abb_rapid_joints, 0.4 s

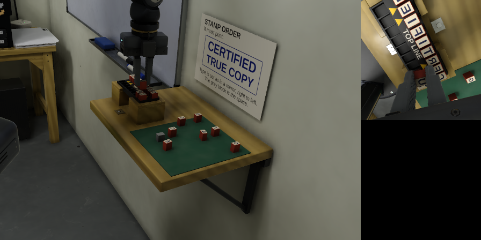R joints 43 40 86 -1 54 -69, 398 -320 934, -1 0 -100, 45 -89 0, 16. Torso joints 528. Base. Camera -500 -464 1304, 88 3 -47, 9 -99 9
MoveAbsJ [43.2,40.2,86.2,-0.5,53.7,-69.5], vmax, fine, tool0;
g_MoveTo 16.5;
Set_torso [528.1];
Set_base [0.0,0.0,0.0];

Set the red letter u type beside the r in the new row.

MoveAbsJ [41.7,39.4,87.9,-0.3,52.8,-78.3], vmax, fine, tool0;
g_MoveTo 0.4;
Set_base [0.0,0.1,0.0];
